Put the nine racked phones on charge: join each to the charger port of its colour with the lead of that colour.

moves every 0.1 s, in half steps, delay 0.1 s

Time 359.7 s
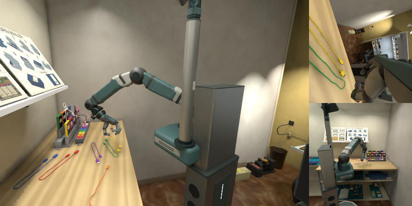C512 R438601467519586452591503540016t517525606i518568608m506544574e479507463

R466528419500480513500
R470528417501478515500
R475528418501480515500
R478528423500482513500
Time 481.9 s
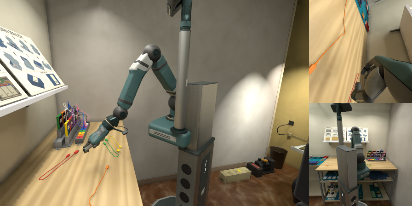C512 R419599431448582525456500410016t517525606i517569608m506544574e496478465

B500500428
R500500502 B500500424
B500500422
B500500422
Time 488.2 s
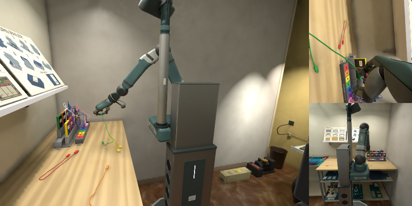C512 R410574502466581548418500443004t517533606i518560608m506545563e515469492

R495392512500502500500
R497392515500504500500
R498392517
R498392517500504500500
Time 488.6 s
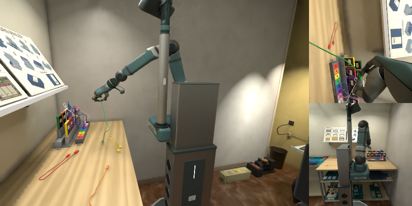C512 R409550504467581549417500444004t517533606i518560608m506545563e527465492

R497392515
R497392515500504500500
R498394517
R498400517i501494497
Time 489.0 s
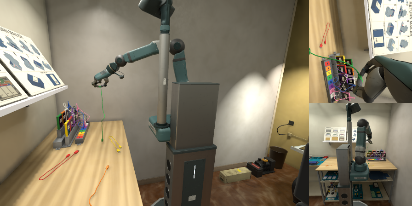C512 R409527507468581549416500446004t517533606i518560608m506545563e534464492

R499412514500502500500
R499432511
R499450508500502500500
R499474506
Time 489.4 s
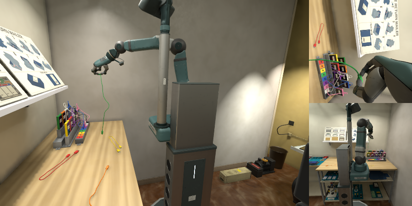C512 R408508510469581550415500448004t517533606i518560608m506545563e536464492

hold
hold
hold
hold
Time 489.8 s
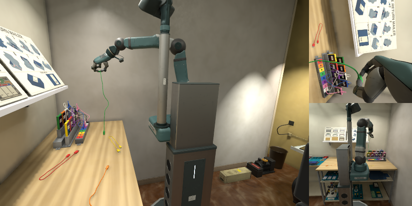C512 R408504511469581550415500448004t517533606i518560608m506545563e535464492

hold
hold
hold
hold
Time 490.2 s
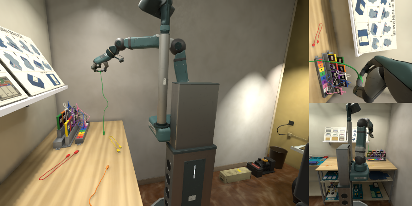C512 R408504511469581550415500448004t517533606i518560608m506545563e535464492

hold
hold
hold
hold
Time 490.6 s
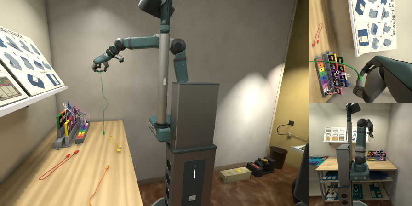C512 R408504511469581550415500448004t517533606i518560608m506545563e535464492

hold
hold
B494500500
B483500500
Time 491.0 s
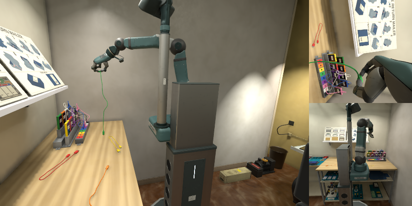C512 R408504511469581550415500448004t517533606i518560608m506545563e536464491

B469500500
B457500500
B448500500
B441500500
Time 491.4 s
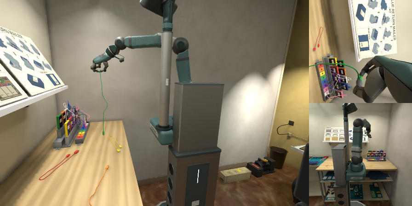C512 R411504499469581550415500448004t517533606i518560608m506545563e538464480

B438500501
B437500501
B439500501
B445500500
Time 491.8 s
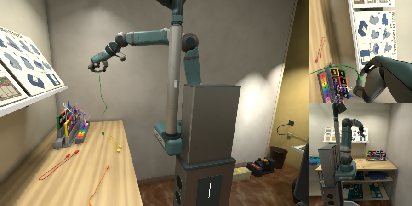C512 R419504470469581550415500448004t517533606i518560608m506545563e547464449

B454500500
B465500500
B476500500
B489500500
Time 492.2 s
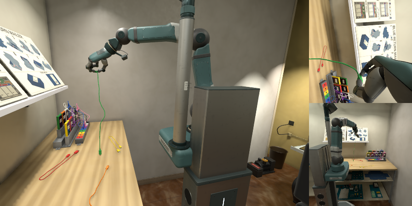C512 R424504452469581550415500448004t517533606i518560608m506545563e551464433

hold
hold
hold
hold
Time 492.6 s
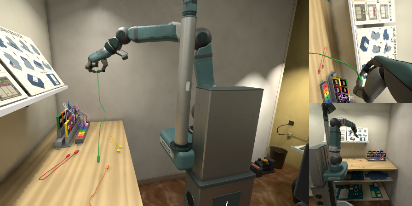C512 R424505452469581550415500448004t517533606i518560608m506545563e551464432

hold
hold
hold
hold
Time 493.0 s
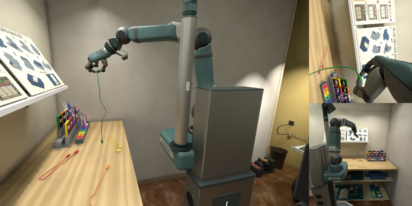C512 R424504451469581550415500448004t517533606i518560608m506545563e551464432

hold
R493500519500504500500
R484500537500508500500
R478500552500510500500
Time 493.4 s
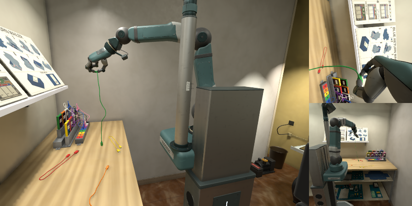C512 R424504452470581550414500449004t517533606i518560608m506545563e551464433

R476500564500512500500
R476500580500514500500i501493496
R473500593500516500500t500506497i501492495
R473500603500518500500t500507497i502491495
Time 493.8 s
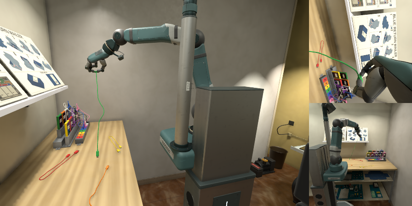C512 R418504468475581553409500458004t517533606i518560607m506545563e540466437

R477500607500518500500t500509496i502490494
R483500611500518500500t501510495i502489493
R487498612500518500500t501512495i502488493
R490498613501518502500
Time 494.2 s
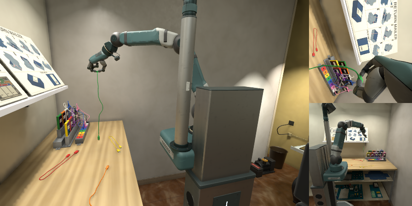C512 R413504491483582555404500471004t517533606i518560607m506545563e530470444

R494500612501518502500
R500500612501518504500
R502502612501518504500
R507502611504516505500
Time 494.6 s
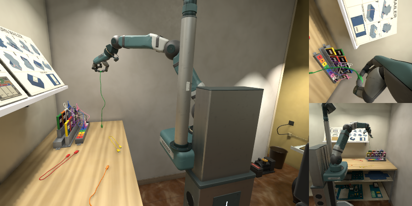C512 R412505511489582557402499482004t517533606i518560607m506545563e524475451

R510502612505516506500
R514502611506516508500
R517504611506516508500
R520504608506516508500
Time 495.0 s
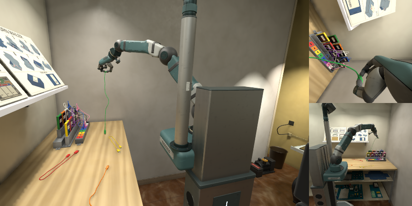C512 R414505538493580560400495496004t517533606i518560607m506545563e517483463

R523504606508514509500
R524504597508514509500
R524504589506512508500
R523504575507510505500
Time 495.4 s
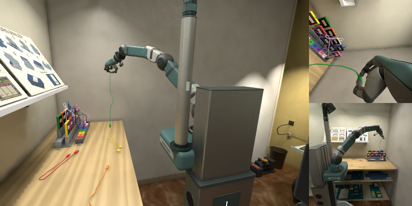C512 R418506558495577564401489505004t517533606i518560607m506545563e515489470

R520502561507508505500
R517500548505506503500t500510495i502489493
R514500535503504503500t500506498i501493496
R508502519t500504498i501494496
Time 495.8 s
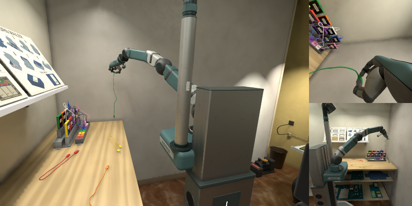C512 R422506572497574567402485511004t517533606i518560607m506545563e514496478

hold
R500498500500500500500
Ri501494497
hold
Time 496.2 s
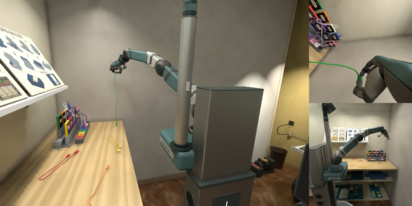C512 R423506574497574567402485512005t517533606i518560607m506545563e514496479

hold
hold
hold
hold
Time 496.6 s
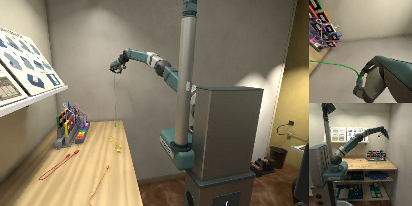C512 R423506574497574567402485512005t517533606i518560607m506545563e514496479

hold
hold
hold
hold
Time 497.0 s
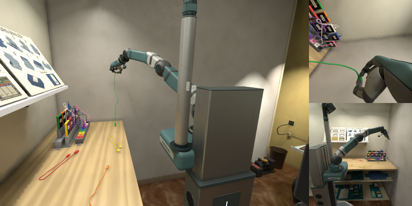C512 R423506574497574567402485512005t517533606i518560607m506545563e514496479

hold
hold
hold
hold
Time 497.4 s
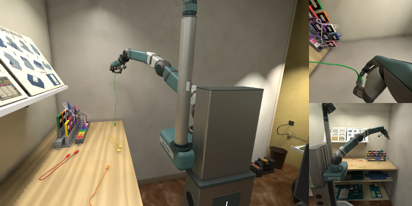C512 R423507574497574567402485512005t517533606i518560607m506545563e514496479

R499520498497500497500t500506498i501493496
R493542495492500494500
R487556487491498492500t501507497i502492496
R478560477490496491500
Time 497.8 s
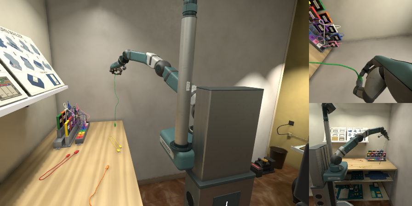C512 R422513573499576564401488512005t517533606i518560607m506545563e513498479

R467560460490492491500
R455560446491490492500
R448562437491490495500
R449564436490494498500
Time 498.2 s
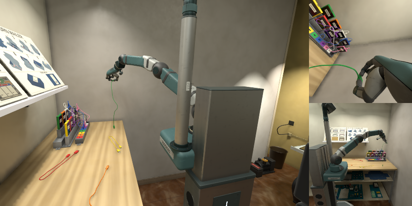C512 R414526564500581559400495507005t517533606i519560607m506545563e508500476

R452568439487500503500
R454574442485506510500
R457580445483510517500t501508497i501492495
R461582447480514519500t501510496i501490494
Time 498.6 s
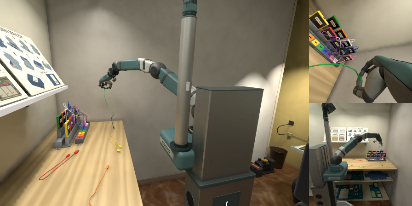C512 R405540552498585552400493507005t517533606i519560607m506545563e506499473

R465586451476518525500t501512495i501489493
R467588454473522527500t501514493i502487492
R475586461470526530500t501515492i503486491
R479582465467528532500t502517491i504484490
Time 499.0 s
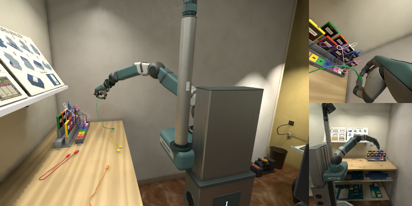C512 R397558541489592538405479523005t517533606i518560607m506545563e504499470

R484578472466530531500i503484490
R488574479466530531500
R489568483466530534500
R486562486466528534500
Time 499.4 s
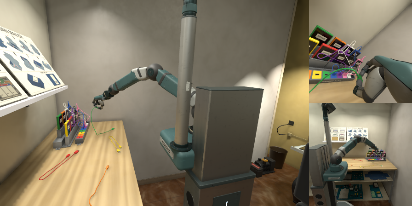C512 R393576535473595518419467550004t517533606i520560607m506545563e501503470

R480558488464528532500t502515493i501486491
R478554492464526532500t501513494i500487492
R475548495464526532500t501515493i501486491
R473546496463526533500t502517491i504484490
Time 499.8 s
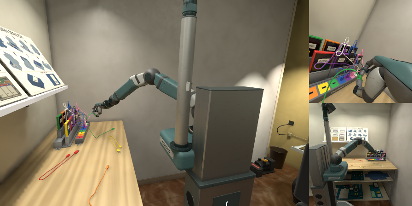C512 R387590531450587500444467576004t517533607i518560607m506545563e496512472

R471544496463524533500
R469542497463524533500
R470540499463522533500
R470540499465520529500
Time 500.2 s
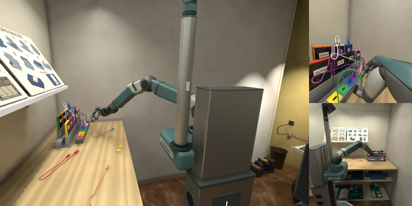C512 R381597530432573490463478590004t517533607i518560608m506545563e493520473

R466538497469516526500
R462534495477510522500
R462530495486506514500
R462524495492500506500t501515492i503485491
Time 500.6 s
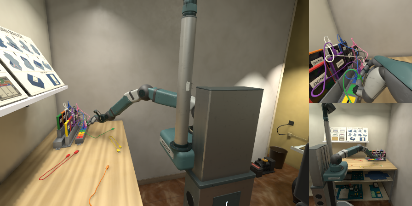C512 R372605529418555484477494597004t518533607i518560608m506545563e489534473

R463518497t501513493i503487492
R469516497500498500500t501509495i502490494m500500499
R483510498t501507497i500492495
hold
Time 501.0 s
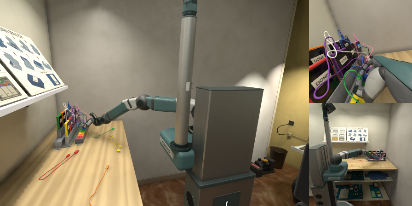C512 R364610528417552481476497597004t517533607i519560608m506545562e487550472

hold
Rm500500501
hold
hold
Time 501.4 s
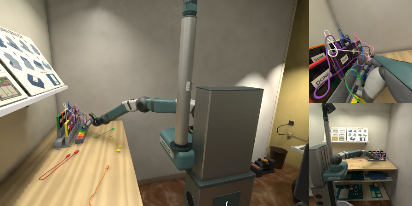C512 R364610528417552481476497597004t517533607i519560608m506545562e487550472

hold
hold
hold
hold
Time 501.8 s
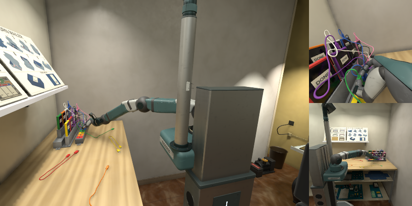C512 R364610528417552481476497597004t517533607i519560608m506545563e487550472

hold
hold
hold
hold
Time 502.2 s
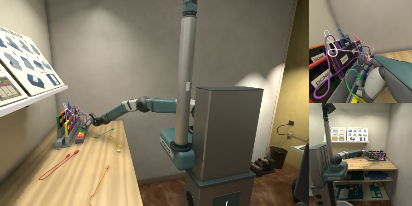C512 R364610528417552481476497597004t517533607i519560608m506545563e487550472

hold
hold
hold
hold
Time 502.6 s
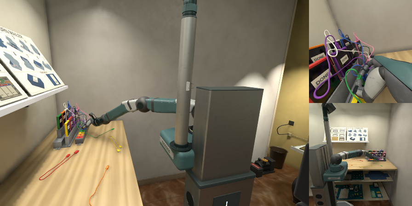C512 R364610528417552481476497597004t517533607i519560608m506545563e487550472

hold
hold
hold
hold
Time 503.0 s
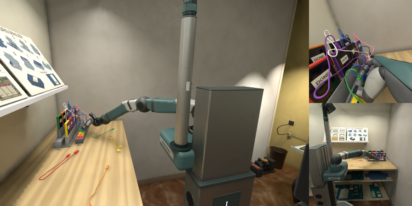C512 R364610528417552481476497597004t517533607i519560608m506545563e487550472

hold
hold
hold
hold
